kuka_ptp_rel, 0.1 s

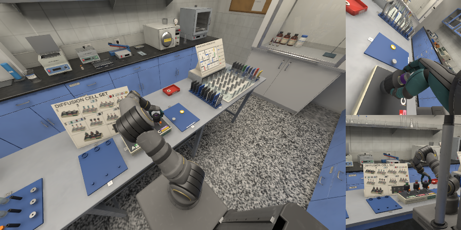R joints -26 41 -40 87 -11 70 109, 487 -125 123, 0 0 -100, -39 -92 0, 46, tips 15 10 105, 17 69 105, 3 68 105. Torso joints 575. Base. Camera 3 111 697, 54 -42 -73, -61 -79 0

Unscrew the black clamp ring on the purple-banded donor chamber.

PTP_REL {A1 -0.58, A2 -4.21, A3 -0.06, A4 5.50, A5 -4.56, A6 -8.13, A7 -5.93}
GRIP(31.0)
